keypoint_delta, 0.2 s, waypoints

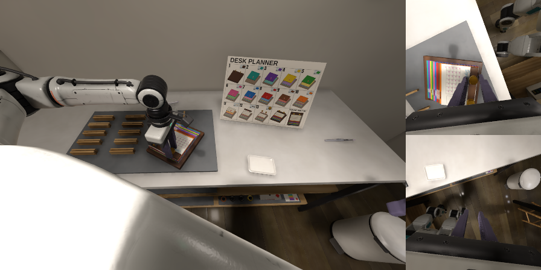R 406 310 50, 0 100 0, 91 0 -41, 30. L -120 455 286, -1 100 0, -24 0 -97, 34. Base. Head 24 52. Camera 1342, 0 78 62, 100 0 0

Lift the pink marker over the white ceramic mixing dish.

R500500500 L500500500509500533492500467 B500500500
